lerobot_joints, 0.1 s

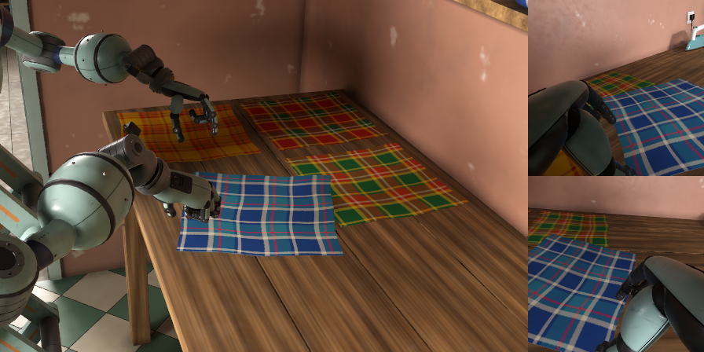R joints 9 67 -27 141 29 -66 90, 435 -231 89, 16 43 -89, 94 -33 1, 42, tips 15 7 124, 15 86 126, 6 44 74, -10 40 66. L joints 38 48 -50 118 47 -44 46, 526 86 98, 6 -50 -86, -91 32 -25, 42, tips 15 -7 124, 15 -86 126, 6 -44 74, -10 -40 66. Torso joints 384. Camera 178 -1260 742, 31 82 -48, 94 -34 4
{"right_j1.pos": 9.4, "right_j2.pos": 66.7, "right_j3.pos": -27.2, "right_j4.pos": 140.8, "right_j5.pos": 29.0, "right_j6.pos": -65.7, "right_j7.pos": 90.2, "right_grip.pos": 44, "right_thumb_x.pos": 14.8, "right_thumb_y.pos": 7.3, "right_thumb_z.pos": 124.4, "right_index_x.pos": 14.9, "right_index_y.pos": 85.8, "right_index_z.pos": 125.5, "right_middle_x.pos": 5.9, "right_middle_y.pos": 43.6, "right_middle_z.pos": 74.1, "right_ring_x.pos": -10.2, "right_ring_y.pos": 40.2, "right_ring_z.pos": 66.1, "left_j1.pos": 38.4, "left_j2.pos": 48.2, "left_j3.pos": -50.5, "left_j4.pos": 117.9, "left_j5.pos": 47.0, "left_j6.pos": -44.4, "left_j7.pos": 46.0, "left_grip.pos": 44, "left_thumb_x.pos": 14.8, "left_thumb_y.pos": -7.3, "left_thumb_z.pos": 124.4, "left_index_x.pos": 14.9, "left_index_y.pos": -85.8, "left_index_z.pos": 125.5, "left_middle_x.pos": 6.4, "left_middle_y.pos": -43.6, "left_middle_z.pos": 74.0, "left_ring_x.pos": -9.7, "left_ring_y.pos": -40.1, "left_ring_z.pos": 66.0, "t1.pos": 384.0}

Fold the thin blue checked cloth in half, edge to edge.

{"right_j1.pos": 8.2, "right_j2.pos": 64.4, "right_j3.pos": -28.8, "right_j4.pos": 139.7, "right_j5.pos": 25.7, "right_j6.pos": -65.4, "right_j7.pos": 89.9, "right_grip.pos": 44, "right_thumb_x.pos": 14.9, "right_thumb_y.pos": 7.0, "right_thumb_z.pos": 124.4, "right_index_x.pos": 14.9, "right_index_y.pos": 86.0, "right_index_z.pos": 125.5, "right_middle_x.pos": 5.8, "right_middle_y.pos": 43.7, "right_middle_z.pos": 74.2, "right_ring_x.pos": -10.2, "right_ring_y.pos": 40.2, "right_ring_z.pos": 66.6, "left_j1.pos": 40.2, "left_j2.pos": 44.8, "left_j3.pos": -52.4, "left_j4.pos": 114.8, "left_j5.pos": 48.1, "left_j6.pos": -48.7, "left_j7.pos": 46.6, "left_grip.pos": 44, "left_thumb_x.pos": 14.9, "left_thumb_y.pos": -7.0, "left_thumb_z.pos": 124.4, "left_index_x.pos": 14.9, "left_index_y.pos": -86.0, "left_index_z.pos": 125.5, "left_middle_x.pos": 5.7, "left_middle_y.pos": -43.6, "left_middle_z.pos": 74.2, "left_ring_x.pos": -9.7, "left_ring_y.pos": -40.1, "left_ring_z.pos": 66.5, "t1.pos": 383.9}
